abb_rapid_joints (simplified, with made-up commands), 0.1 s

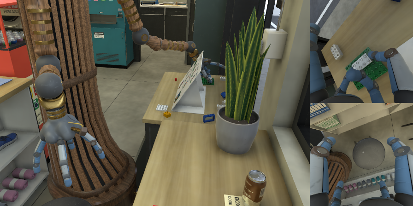R joints 21 -4 16 109 5 -99 99, 444 -499 899, 12 0 -99, -70 -71 -8, 195, tips 0 -110 179, 109 0 179, 0 109 179, -109 0 179. L joints 62 16 0 64 28 -55 38, 493 790 790, 53 20 -82, 36 -93 1, 62, tips 0 41 178, 140 0 161, 0 -40 178, 26 0 113. Torso joints 585. Base. Camera 1064 -957 1487, -46 77 -45, 86 52 0
T_ROB_R: MoveAbsJ [21.1,-4.3,16.1,109.0,5.3,-99.3,98.7], v10, fine, tool0;
T_ROB_R: g_MoveTo 195.4;
T_ROB_R: Set_thumb [0.0,-109.6,178.9];
T_ROB_R: Set_index [109.4,0.0,179.0];
T_ROB_R: Set_middle [0.0,109.4,179.0];
T_ROB_R: Set_ring [-109.4,0.0,179.0];
T_ROB_L: MoveAbsJ [62.3,15.5,-0.2,63.5,27.6,-54.9,37.8], v10, fine, tool0;
T_ROB_L: g_MoveTo 61.7;
T_ROB_L: Set_thumb [0.0,40.9,178.3];
T_ROB_L: Set_index [140.3,0.0,160.5];
T_ROB_L: Set_middle [0.4,-40.4,177.7];
T_ROB_L: Set_ring [25.6,0.0,113.4];
Set_torso [585.1];
Set_base [0.0,0.0,0.0];

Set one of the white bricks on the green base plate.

T_ROB_L: MoveAbsJ [62.3,15.5,-0.3,63.4,27.6,-54.8,37.8], v20, fine, tool0;
T_ROB_L: g_MoveTo 78.7;
T_ROB_L: Set_thumb [0.0,52.9,177.3];
T_ROB_L: Set_index [140.6,0.0,160.6];
T_ROB_L: Set_middle [0.3,-45.7,176.8];
T_ROB_L: Set_ring [25.6,0.0,113.3];
Set_base [0.0,0.1,0.0];
